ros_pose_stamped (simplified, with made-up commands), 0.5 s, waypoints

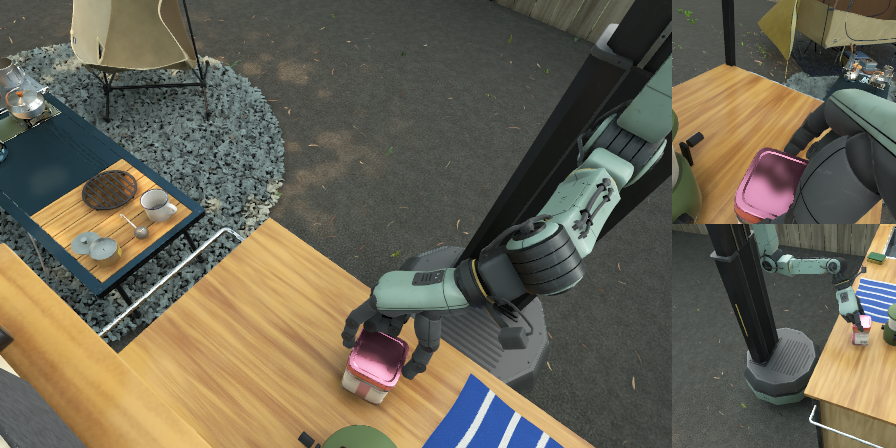R 571 -134 927, 45 7 -89, 21 -98 2, 51, tips 19 9 149, 19 104 150, 8 54 76, -14 52 67. Camera 793 -107 1523, -50 -30 -82, -60 79 8
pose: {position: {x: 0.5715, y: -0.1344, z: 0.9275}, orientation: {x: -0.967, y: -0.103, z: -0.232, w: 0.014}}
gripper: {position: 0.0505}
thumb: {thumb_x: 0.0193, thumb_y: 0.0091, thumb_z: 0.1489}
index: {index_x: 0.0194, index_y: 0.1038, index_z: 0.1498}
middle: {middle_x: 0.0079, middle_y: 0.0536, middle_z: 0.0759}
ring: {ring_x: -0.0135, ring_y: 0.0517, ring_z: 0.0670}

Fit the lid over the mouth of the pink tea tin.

pose: {position: {x: 0.5710, y: -0.1335, z: 0.9194}, orientation: {x: -0.969, y: -0.106, z: -0.221, w: 0.023}}
gripper: {position: 0.0355}
thumb: {thumb_x: 0.0205, thumb_y: 0.0300, thumb_z: 0.1479}
index: {index_x: 0.0206, index_y: 0.0832, index_z: 0.1490}
middle: {middle_x: 0.0079, middle_y: 0.0528, middle_z: 0.0766}
ring: {ring_x: -0.0135, ring_y: 0.0517, ring_z: 0.0669}
